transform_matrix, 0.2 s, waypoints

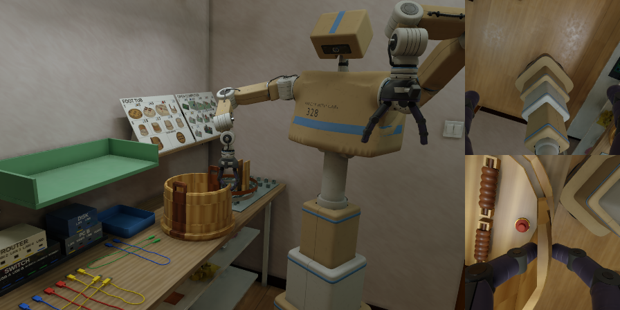R 296 -354 201, -2 2 -100, -62 78 3, 9, tips 0 -11 145, 0 15 146. L 335 401 561, 0 0 -100, 77 -64 0, 126, tips 0 75 146, 0 -74 147. Base. Camera 1189 828 716, -59 -77 -24, -80 61 2
right matrix: -0.783 -0.621 -0.024 0.296 -0.622 0.783 0.020 -0.354 0.006 0.031 -1.000 0.201; gripper: 0.009; thumb: 0.000 -0.011 0.145; index: 0.000 0.015 0.146
left matrix: 0.643 0.766 0.001 0.335 0.766 -0.643 -0.002 0.401 -0.001 0.002 -1.000 0.561; gripper: 0.126; thumb: 0.000 0.075 0.146; index: 0.000 -0.074 0.147
base: 0.000 0.000 0.000

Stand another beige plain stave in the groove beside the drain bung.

right matrix: -0.783 -0.621 -0.025 0.296 -0.622 0.783 0.020 -0.354 0.007 0.031 -0.999 0.200; gripper: 0.017; thumb: 0.000 -0.016 0.145; index: 0.000 0.019 0.146
left matrix: 0.643 0.766 0.000 0.335 0.766 -0.643 -0.001 0.401 -0.001 0.001 -1.000 0.561
